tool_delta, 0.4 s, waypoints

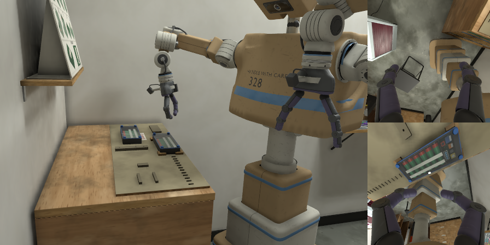R -32 279 1165, 21 98 -6, 26 0 97, 45, tips 0 -31 130, 0 31 130. L 291 180 652, 0 100 0, -58 0 82, 126, tips 0 75 146, 0 -74 147. Base. Camera 413, 1 25 97, 100 -4 0

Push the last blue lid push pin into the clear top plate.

done
